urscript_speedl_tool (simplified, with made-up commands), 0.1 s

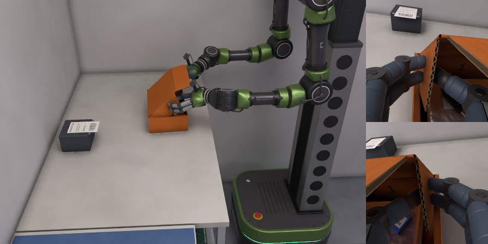R -80 769 1552, -94 29 -20, -19 5 98, 0, tips 0 -6 142, 12 7 142, -12 9 145. L -59 769 1330, -96 29 2, 0 -5 100, 0, tips 0 6 142, 12 -8 143, -12 -10 145. Base. Camera 892, -1 54 84, 100 2 0

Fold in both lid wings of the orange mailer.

right: speedl(in_tool([0.000, 0.000, 0.000, 0.00, 0.00, 0.00]), a=5)
right: rq_move(255)
right: set_thumb([0.000, 0.000, 0.000])
right: set_index([0.000, 0.000, 0.000])
right: set_middle([0.000, 0.000, 0.000])
left: speedl(in_tool([-0.004, -0.001, 0.002, 0.00, 0.00, 0.00]), a=5)
left: rq_move(255)
left: set_thumb([0.000, 0.000, 0.000])
left: set_index([0.000, 0.000, 0.000])
left: set_middle([0.000, 0.000, 0.000])
set_base([0.000, 0.000, 0.00])
